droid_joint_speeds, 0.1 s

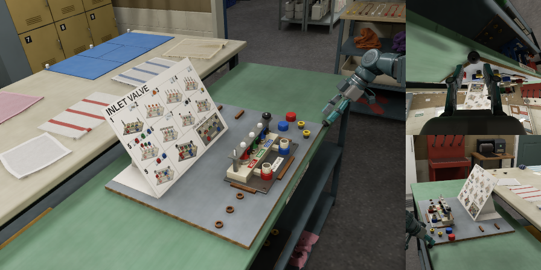R joints 38 79 4 4 38 -72 96, 522 -202 51, 49 36 -79, -59 81 0, 42. Torso joints 632. Camera 289 939 709, 48 -69 -54, -85 -52 -9

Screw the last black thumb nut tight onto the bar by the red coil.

[-0.01, -0.09, 0.004, 0.004, 0.02, 0.08, -0.05, 0.56, 0.000]
